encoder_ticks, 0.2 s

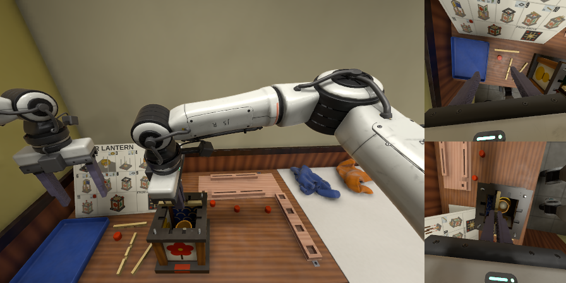R joints 110 12 -101 95 -83 84 7, 457 -15 1013, 18 -8 -98, -94 26 -20, 7. L joints 120 33 -124 79 -62 80 -140, 540 240 1026, 0 0 -100, 8 -100 0, 80. Torso joints 380. Base. Camera 157 -24 1374, 83 -23 -50, -27 -96 0
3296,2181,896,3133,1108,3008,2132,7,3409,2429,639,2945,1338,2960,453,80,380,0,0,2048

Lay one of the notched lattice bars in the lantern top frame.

3285,2183,888,3129,1097,2999,2126,5,3409,2429,639,2944,1338,2960,453,80,380,0,0,2048
